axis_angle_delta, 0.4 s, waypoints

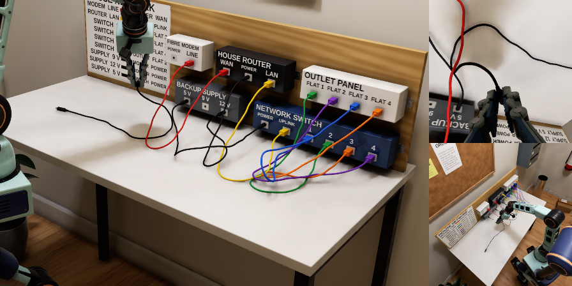R 499 178 952, 22 38 -90, -87 50 0, 10. Base. Camera -233 -1287 1492, 52 75 -41, 83 -55 4

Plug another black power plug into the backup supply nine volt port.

position: 1.7 -9.4 -1.1; rotation: 0.00 0.00 -1.00 26.4; gripper: 0.0
base: 0.0 0.0 0.0
